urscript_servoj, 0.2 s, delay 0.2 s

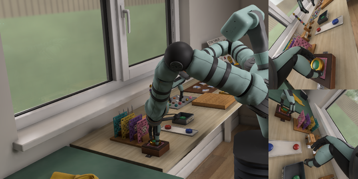R joints 95 95 -75 131 -120 59 -154, 496 -228 133, 0 0 -100, 90 44 0, 40, tips 13 13 105, 17 66 105, 3 66 105. L joints 137 48 -140 111 -35 1 152, 525 71 49, 0 0 -100, -50 87 0, 39, tips 12 -11 104, 18 -63 105, 3 -62 106. Torso joints 129. Base. Camera 188 1308 622, 31 -91 -26, -95 -30 -7
servoj([1.6586, 1.6553, -1.3118, 2.2852, -2.0923, 1.0268, -2.6897]) # right
rq_move(130) # right
set_thumb([0.013, 0.013, 0.105]) # right
set_index([0.017, 0.066, 0.105]) # right
set_middle([0.003, 0.066, 0.105]) # right
servoj([2.3918, 0.8425, -2.4370, 1.9357, -0.6158, 0.0229, 2.6555]) # left
rq_move(133) # left
set_thumb([0.012, -0.011, 0.104]) # left
set_index([0.018, -0.063, 0.105]) # left
set_middle([0.003, -0.062, 0.106]) # left
set_torso([0.129])
set_base([0.000, 0.000, 0.0000])

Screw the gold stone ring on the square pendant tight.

servoj([1.6602, 1.6555, -1.3111, 2.2848, -2.0910, 1.0283, -2.6910]) # right
servoj([1.9881, 0.9470, -1.8955, 1.6073, -0.8228, 0.9088, 1.5876]) # left
rq_move(183) # left
set_thumb([0.017, -0.051, 0.090]) # left
set_index([0.017, -0.037, 0.097]) # left
set_middle([0.004, -0.047, 0.100]) # left
set_base([0.000, 0.000, -0.0002])
